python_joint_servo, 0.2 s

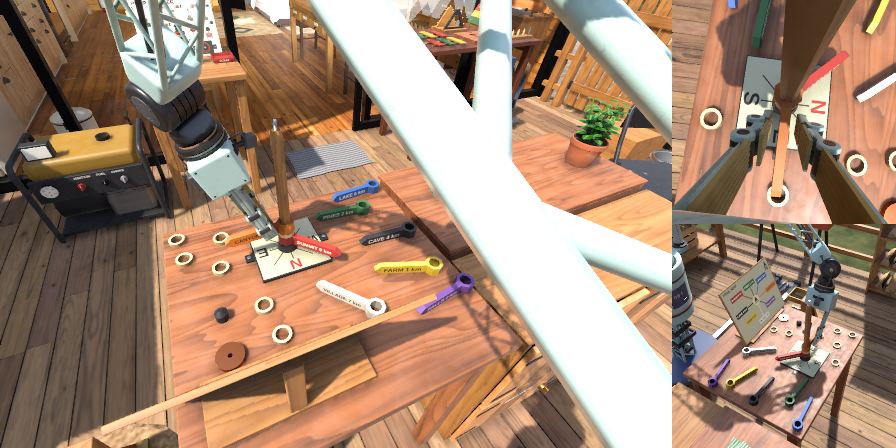R joints -11 56 83 -27 49 -59, 920 56 100, 0 -34 -94, -100 1 0, 34. Torso joints 148. Base. Camera 350 144 617, 66 -32 -68, -41 -91 3
arm.servo_j([-0.191, 0.979, 1.445, -0.467, 0.847, -1.031])
arm.gripper.move(0.034)
torso.move(0.148)
base.move(0.000, 0.000, 0.000)

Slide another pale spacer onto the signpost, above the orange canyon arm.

arm.servo_j([-0.200, 0.957, 1.439, -0.456, 0.872, -1.044])
